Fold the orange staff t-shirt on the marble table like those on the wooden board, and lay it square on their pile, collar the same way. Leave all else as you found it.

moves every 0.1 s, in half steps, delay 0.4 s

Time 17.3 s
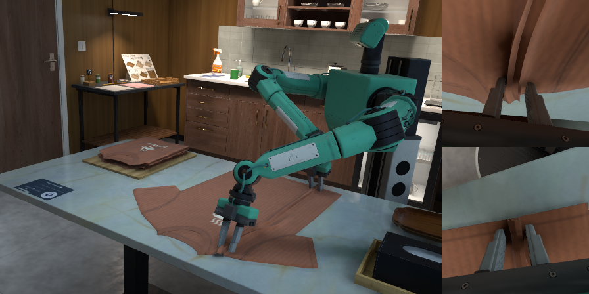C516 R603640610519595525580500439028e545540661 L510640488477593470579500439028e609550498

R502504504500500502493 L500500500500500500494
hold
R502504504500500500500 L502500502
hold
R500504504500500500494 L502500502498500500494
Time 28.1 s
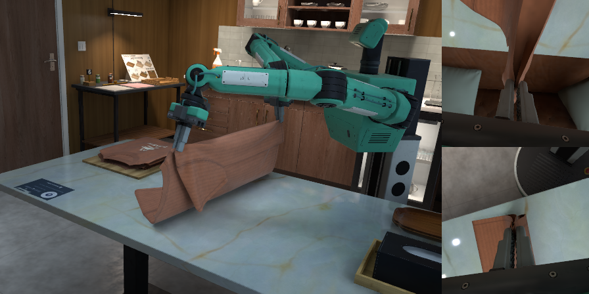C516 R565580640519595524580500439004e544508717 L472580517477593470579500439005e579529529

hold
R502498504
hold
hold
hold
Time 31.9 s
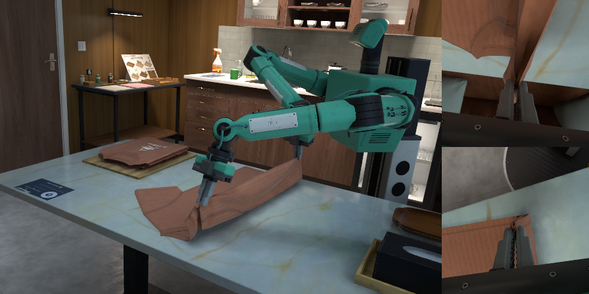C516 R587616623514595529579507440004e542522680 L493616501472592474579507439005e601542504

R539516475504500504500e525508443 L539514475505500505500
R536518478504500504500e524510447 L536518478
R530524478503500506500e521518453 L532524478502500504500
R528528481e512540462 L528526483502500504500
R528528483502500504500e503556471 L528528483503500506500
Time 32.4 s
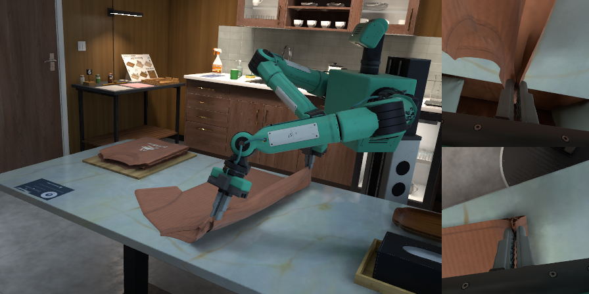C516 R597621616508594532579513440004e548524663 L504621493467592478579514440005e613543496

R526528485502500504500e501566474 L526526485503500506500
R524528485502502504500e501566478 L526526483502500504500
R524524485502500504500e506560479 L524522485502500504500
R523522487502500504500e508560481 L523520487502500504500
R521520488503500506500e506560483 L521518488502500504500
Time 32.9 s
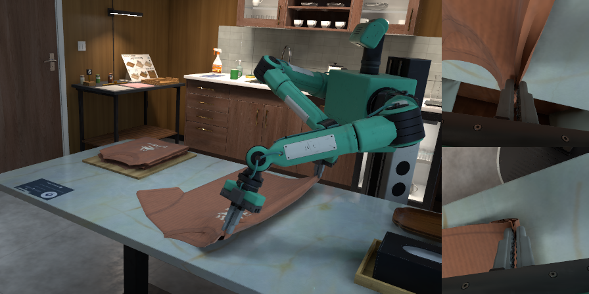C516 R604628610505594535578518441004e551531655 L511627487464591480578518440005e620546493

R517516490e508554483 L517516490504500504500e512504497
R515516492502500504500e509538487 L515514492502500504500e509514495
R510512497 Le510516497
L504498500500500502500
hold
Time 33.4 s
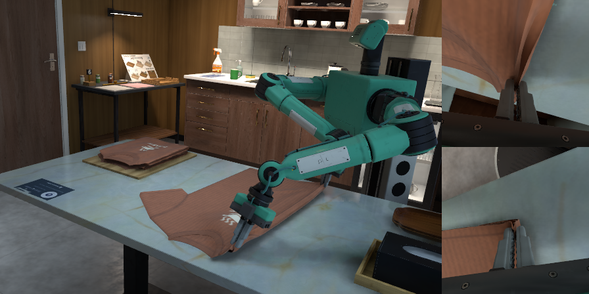C516 R610634606502593538577523441004e552548649 L517634483461590482577522441005e626549490

hold
hold
hold
R502498502
hold
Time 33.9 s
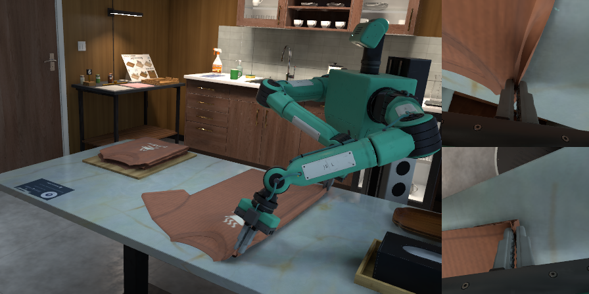C516 R612637604500592539577525441004e553553647 L519636481459590484577524441005e628551490

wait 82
R493486509498500498500e486516520 L493484509498500498500
R484472516496500496500e472522539 L484470516498500496500
R476464521495500495500e467508548 L476460521495500495500e469482512
R475458523495500495500e471490544 L476458521495500493500e465484512
R473454523495500495500 L471450524495500495500e465482514
R471452526495500495500 L471452526495500495500e460482517
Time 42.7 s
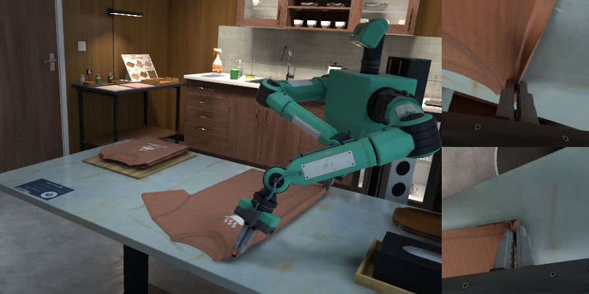C516 R611636605501592538577524441004e552554649 L518636482460590483577524441005e628550490

R465450530497500492500 L465448528495500495500
R462446533497500492500e475462557 L463444530495500495500
R460444533495500495500e475454563 L460442533495500495500
R462444533496500496500e477462565 L460442533495500495500
R460444535497500494500e480472567 L458440535495500495500
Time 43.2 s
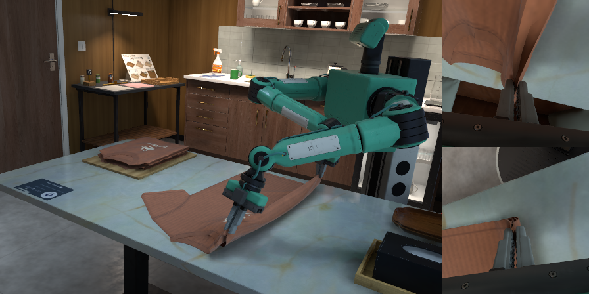C516 R603623611506594533578516440004e543550665 L510623488465592479578516440005e618544494

R458442537497500494500 L458438535495500495500
R458442535496500496500 L458438535495500495500
R458440535498500496500 L458440535496500496500
R460440535498500496500 L460440535496500496500
R462442535498500496500 L462440533496500496500
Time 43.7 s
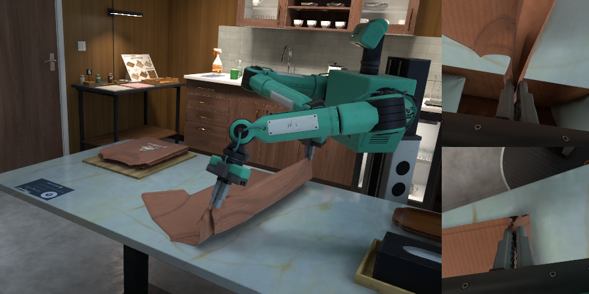C516 R592609620512595530579509440004e537540683 L498608497470592476579510440005e606537501

R462444535498500496500 L462440533496500496500
R462444533498500496500 L462442533e451480548
R465448530 L463446530498500498500e453480550
R467452528500500498500 L467448526496500498500
R471454526500500496500 L471450526498500498500
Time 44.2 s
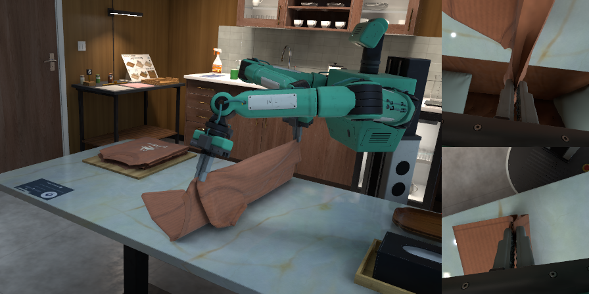C516 R581595627515595527579505439004e535535697 L488595505474593473579505439005e596533509

R473458525e506480534 L475456523498500498500
R478462521e509466529 L478462521498500498500
R482468518500500500500e509470525 L482468518
R489480511 L489478511
hold
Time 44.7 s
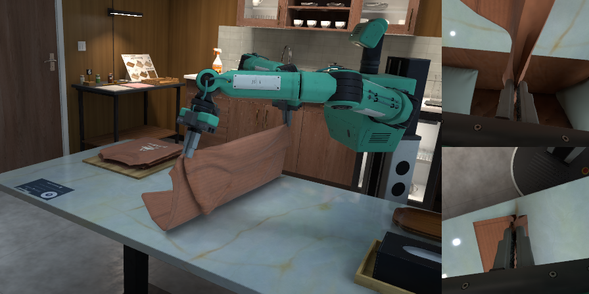C516 R571581635518595525580501439004e536529712 L478580513476593471579501439005e584527522

hold
hold
hold
hold
hold
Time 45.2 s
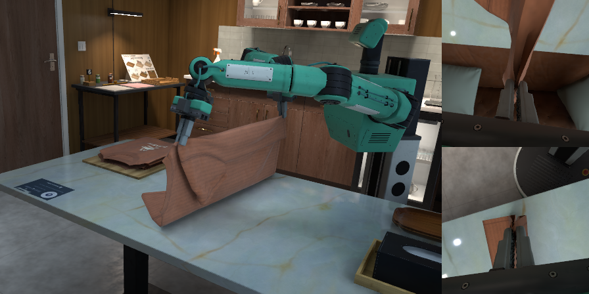C516 R567575638518595525580501439004e537524715 L474575516477593470579500439005e581526527

hold
R500498504 B500501500
R497498506 L499496506 B498502500
R493498511 L493496511 B496505500
R490498515 L490496515 B494507500
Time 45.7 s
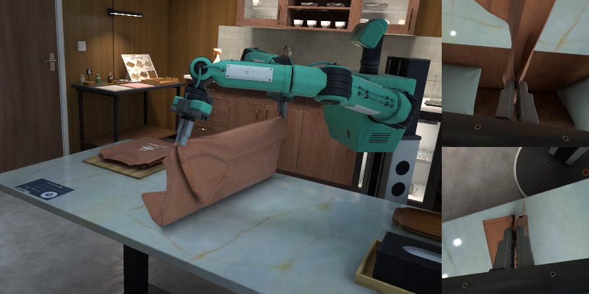C516 R567575638518595525579501439004e537524715 L474575516477593470579500439005e581526527

R486498518 L486496516 B493509500
R484500518 L484498518 B492511500
R482500520 L482498520 B492512500
R482498518 L482498518 B492511500
R484498516 L486496516 B493509500
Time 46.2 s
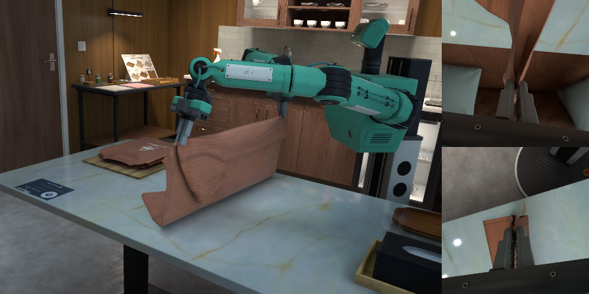C516 R567575639518595525579501439004e540525716 L474575516477593471579500439005e581527528

R486498516 L488496518498500500500 B494508500
R491498513 L493496513 B496506500
R497498508 L497498506 B497503500
hold
hold
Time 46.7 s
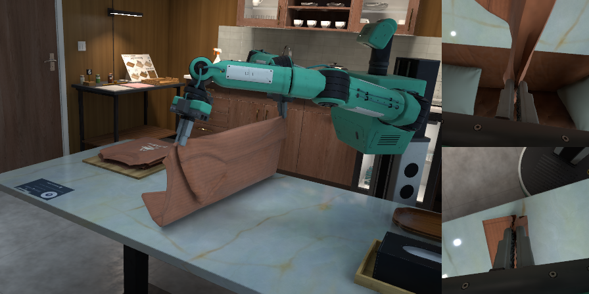C516 R567576638518595525579501439004e545527717 L474575515477593471579501439005e581529531

hold
hold
hold
hold
hold
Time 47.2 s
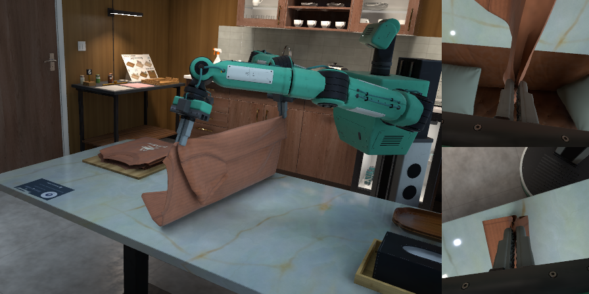C516 R568575638518595525580501439004e546527717 L474575516477593470579500439005e581529532

hold
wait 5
R505510495e501492494 L509510495
R511522487e503482488 L517524488
R518528482e500488482 L522530483
R522530483 L524530485
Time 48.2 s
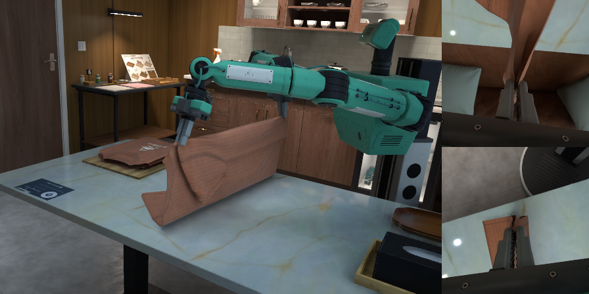C516 R568575638518595525580501439004e546527717 L474575516477593470579500439005e581529532

R524532483 L526532485
R528534483 L530534482
R532536478 L532534480
R535534476 L536534478502500500500
R537536475 L539536475502500502500
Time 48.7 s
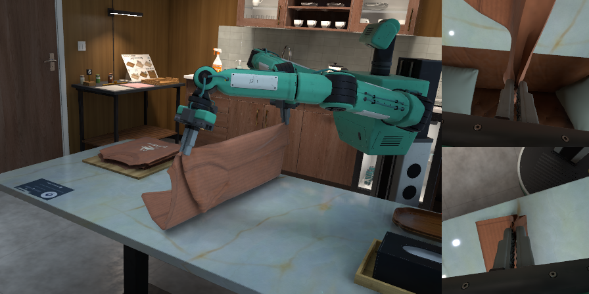C516 R572583634518595525579501439004e546525712 L479583512477592470579500439005e586531523

R539538473 L541536473
R541538471500500502500e497514454 L541538473502500502500e534512462
R541538471e498512450 L541538473502500502500e532510466
R543542471500500502500 L543540471502500504500
R543544471 L543542471502500504500
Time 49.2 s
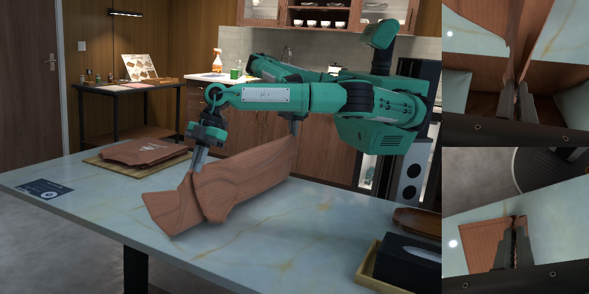C516 R581593627518595525579501439004e544530702 L488593505476593471579502439005e595534510

R543544471500500502500e500534448 L543542471502500504500
R543544473e500542450 L543542473502500504500
R543542471500500502500e505540443 L543542473502500504500
R543542471502500502500 L545542473504500504500
R543542471502500504500 L545540471505500505500
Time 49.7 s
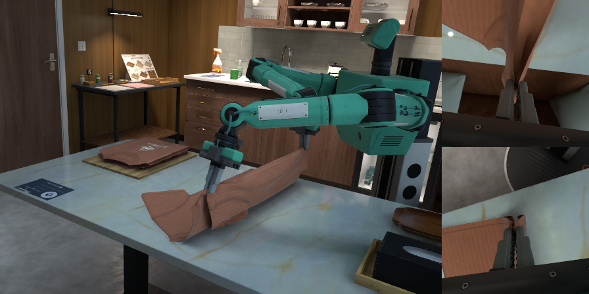C516 R592605619517595526579503439004e544536687 L499605496473592473579506439005e606538499

R543540471 L545538469505500505500
R545538469500500502500 L545536471505500505500
R545536471502500502500 L545534473505500505500e542516477
R543534471500500504500 L543532471503500506500e542514479
R543532471500500504500 L543532471503500506500e540516481
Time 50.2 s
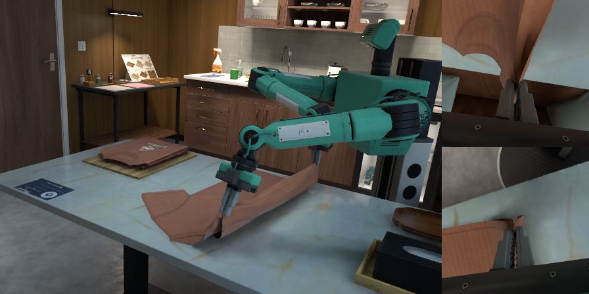C516 R602616611514595528580506440004e546542674 L509615489469592476579511440005e616542492

R541532473 L541532473503500506500e536518484
R537532475 L537530475502500504500e529514489
R535530476500500502500 L536528478502500502500
R534528478 L534526480502500502500
R530524480 L532522480502500502500
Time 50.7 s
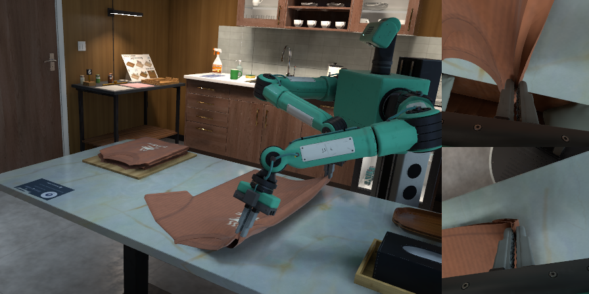C516 R614626602512595530579509440004e552550656 L521626479464591480578518440005e631547484

R528524483500502500500 L528522481
R524522483 L524520485500500502500
R520518486500500500500 L521516488
R513510494 L513510492
L506502499
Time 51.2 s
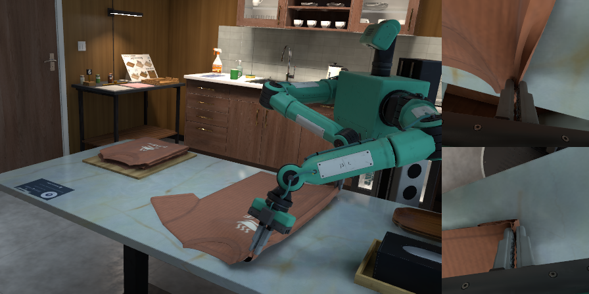C516 R622634596511595531579510439004e558556646 L529634473463591481578520441005e638550482

hold
hold
hold
R502500500500500500531 L500496502500500500531
hold
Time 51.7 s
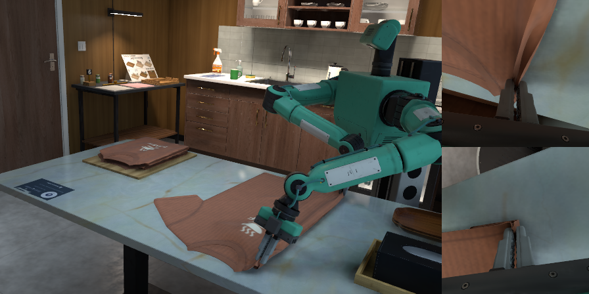C516 R625637594511595531579510440004e560558643 L532637471462591481578520441005e640551481

hold
hold
R500496504500500500509 L502496502500500502508
R502492502 L504492502
R504488500 L506486501500500500500
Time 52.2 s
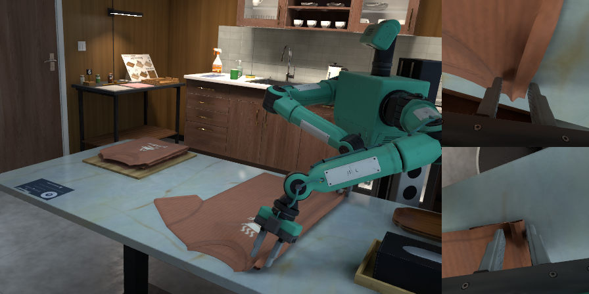C516 R625637593511594531579510440035e560558643 L532637471462591482578520441036e640551481

R504476500498500500500 L508472499500500498500
R504460502496500498516 L508460497498500496516
R500448504495500495500 L504448500495500493500
R497444506495500493500 L495442507493500489500e481474506
R484442514495500493500 L480440518490500487500
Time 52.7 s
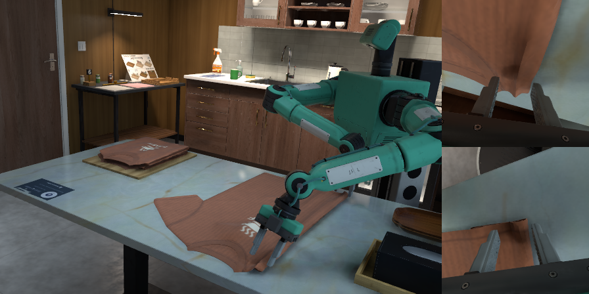C516 R625634593511595530579510440044e560556643 L533634470462591482578521441044e642551481

R471446524495500493500 L467444530488500485500
R454454536495500495500 L452452540488500485500
R441462547498500496500 L441458547488500487500
R432472554 L432470554493500491500
R430484557e470484584 L428482557e418492542
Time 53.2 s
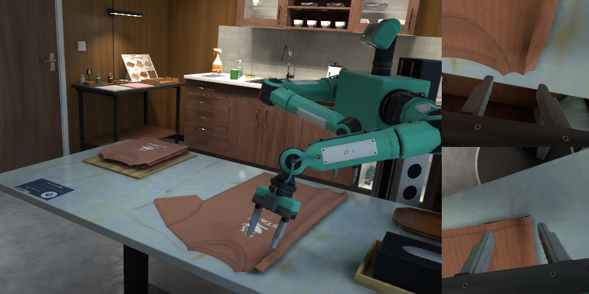C516 R623621595516595526579503439060e556551649 L530621472470592476579510440060e639546482

R428492559500500500500e474486586 L428490557e419494546
R428496559 L428492557
R428498559 L428494557
R434498554 L434496554
R458500535 L458498535
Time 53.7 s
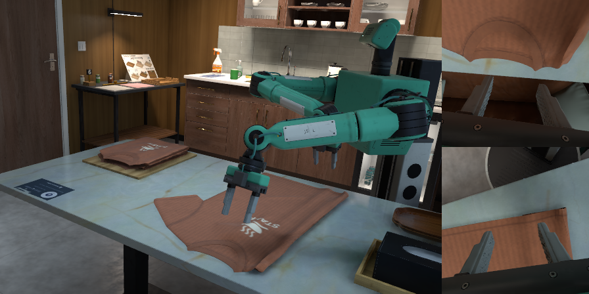C516 R604614609519595524579500439060e545546674 L511614487478593471580500439060e615541493

hold
R502498500
hold
hold
hold
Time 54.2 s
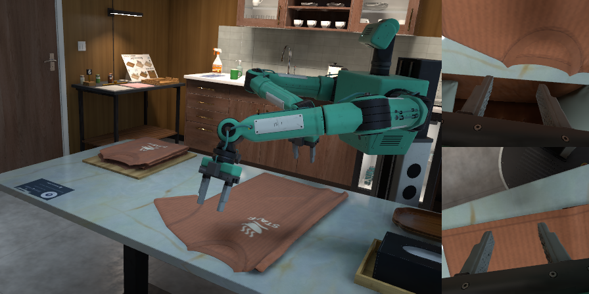C516 R590614620519595524579499439060e543545690 L498614498478593470580500439060e602542502

R500500504 L500498504
R500500502 L500498504
R500498502
hold
hold
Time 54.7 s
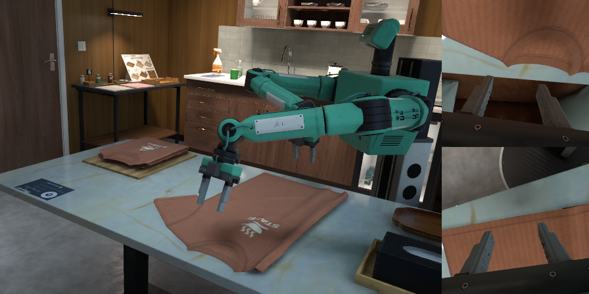C516 R590614620519595525579500439060e543545690 L498614498477593471579500439060e602542502

hold
R473512513 L474508515
R448526524 L445522529
R440540535 L438538537498500500500
R448546538 L448544538e443534563
R462550533 L461548531
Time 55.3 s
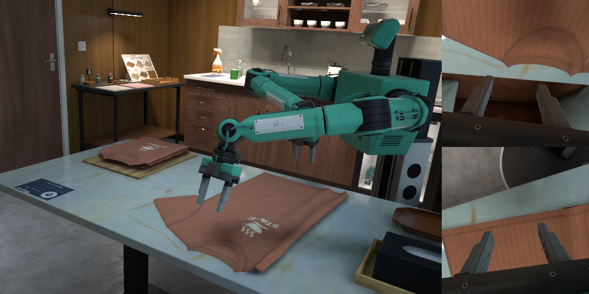C516 R590614620519595525579500439060e543545690 L497614498477593471580500439060e602542502

R469554528 L469550526
R476556521 L478554521
R482552514e501522508 L484550516
R491542509 L493542509
R498532504 L498532502
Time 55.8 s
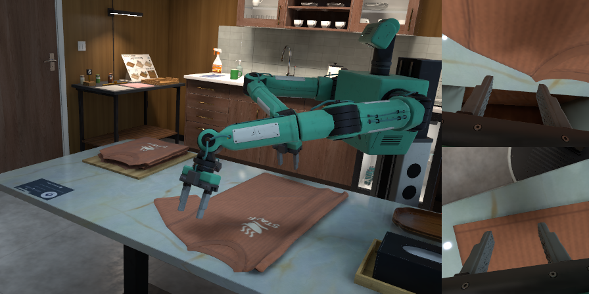C516 R575627629519595524579500439060e542553702 L482627507478593470580500439060e586553519

R502522502 L502520502
R502516500 L504512502
R502512500 L504508502
R502510502 L502508502
hold
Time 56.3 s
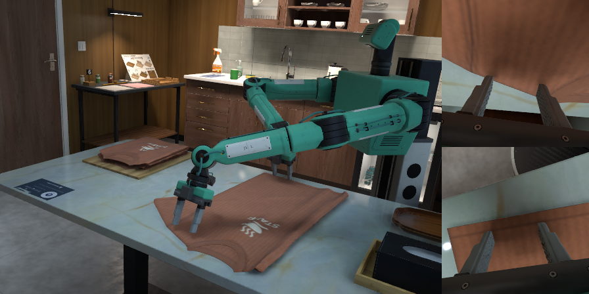C516 R573638631519595524579500439060e542557704 L480638509477593470580500439060e583560524

hold
hold
hold
hold
hold
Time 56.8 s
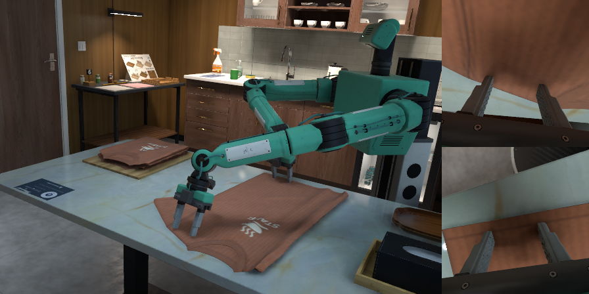C516 R573640631519595524579500439060e542559703 L480640509477593470580500439060e582562525

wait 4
L502500502
L502502502
hold
hold
hold
R502502500500500500493 L504502500500500500493
R504502500500500500490 L504502500500500500490
R506504499500500500493 L506502499500500500494
R506502499500500500490 L508502497500500500490
R508502497 L510502497
R508504497500500500495 L510502497500500500495
R508502497 L510502497
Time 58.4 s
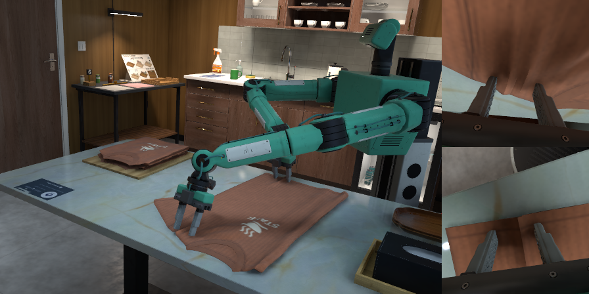C516 R573640630519595524579500439047e542559703 L480640509477593470580500439047e583562525

R508502497500500500494 L508502497500500500494
R508504497 L508504497e495498507
R508502497500500500494 L510504497500500500494e496502502
R508502497 L509502495e498508500
R508502497500500500494 L509504495500500498494e502508502
